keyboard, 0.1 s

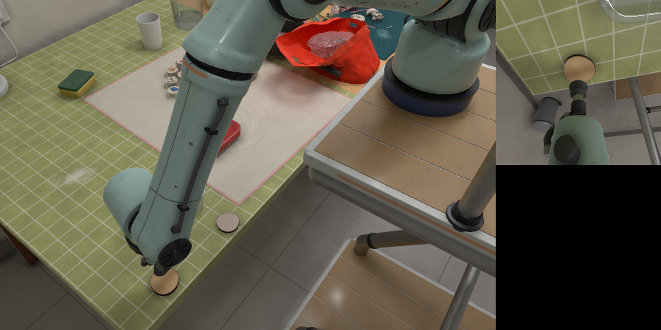R -162 656 366, 0 100 0, 61 0 80, 40. Camera 1455, -1 72 69, 100 1 0

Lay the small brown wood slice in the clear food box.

> f5
